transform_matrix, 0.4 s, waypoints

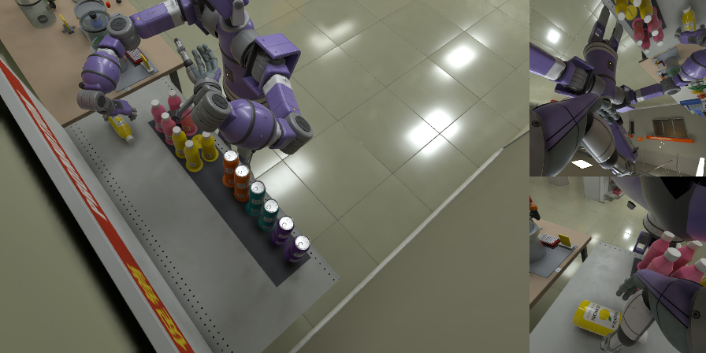R 487 -163 97, 25 -29 -92, -96 7 -28, 75, tips 15 2 124, 21 92 125, 4 92 125, -13 92 121. L 287 181 606, -13 -93 35, 59 21 78, 77, tips 15 -1 125, 21 -92 125, 4 -93 126, -12 -93 122. Base. Camera 572 769 1214, -32 -29 -90, -77 63 7
right matrix: -0.151 -0.956 0.252 0.487 -0.953 0.073 -0.294 -0.163 0.263 -0.285 -0.922 0.097; gripper: 0.075; thumb: 0.015 0.002 0.124; index: 0.021 0.092 0.125; middle: 0.004 0.092 0.125; ring: -0.013 0.092 0.121
left matrix: 0.797 0.589 -0.130 0.287 -0.305 0.208 -0.929 0.181 -0.521 0.781 0.346 0.606; gripper: 0.077; thumb: 0.015 -0.001 0.125; index: 0.021 -0.092 0.125; middle: 0.004 -0.093 0.126; ring: -0.012 -0.093 0.122
base: 0.000 0.000 0.000

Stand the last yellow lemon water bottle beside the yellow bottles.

right matrix: -0.092 -0.967 0.237 0.485 -0.941 0.006 -0.339 -0.175 0.326 -0.254 -0.911 0.091
left matrix: 0.797 0.590 -0.129 0.287 -0.305 0.208 -0.930 0.181 -0.521 0.780 0.345 0.606
